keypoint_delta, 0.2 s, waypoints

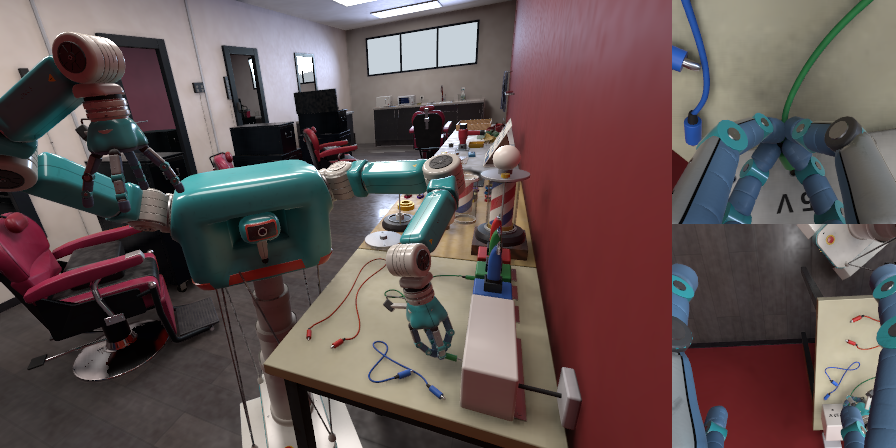R -367 135 568, 0 100 0, 95 0 31, 126, tips 0 -73 123, 72 0 123, 0 72 123, -72 0 123. L 168 536 568, 25 95 -17, -10 20 97, 8, tips 0 9 122, 7 0 122, 0 -12 123, -8 0 121. Base. Camera 574, -4 37 93, 100 9 0

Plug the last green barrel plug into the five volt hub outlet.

R500500500 L497501502510496485508498501t500495497i491500495m500509495r506500497 B500500500
